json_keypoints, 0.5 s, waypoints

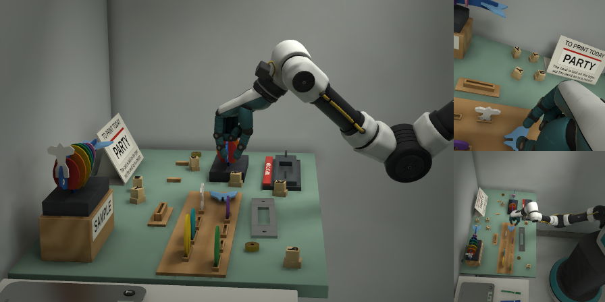R 579 -416 919, 16 15 -98, 74 -67 1, 4, tips 15 33 124, 15 61 126, 7 43 74, -10 40 66, -21 39 60. Base. Camera 1030 1003 1326, -29 -92 -26, -95 30 0
{"arm": {"points": [560.5, -434.5, 1035.8, 570.4, -407.9, 918.5, 588.2, -424.1, 918.8], "thumb": [14.7, 33.0, 124.2], "index": [15.5, 60.9, 125.7], "middle": [6.7, 43.4, 73.9], "ring": [-9.6, 39.7, 65.6], "little": [-21.3, 38.7, 59.7]}, "base": [0.0, 0.0, 0.000]}

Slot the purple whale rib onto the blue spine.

{"arm": {"points": [594.0, -373.1, 1001.4, 594.9, -341.9, 884.9, 617.0, -351.0, 885.1], "thumb": [14.6, 33.0, 124.2], "index": [15.3, 61.3, 125.6], "middle": [6.6, 43.5, 73.9], "ring": [-9.7, 39.9, 64.9], "little": [-21.1, 39.1, 59.5]}, "base": [0.0, -0.1, 0.000]}
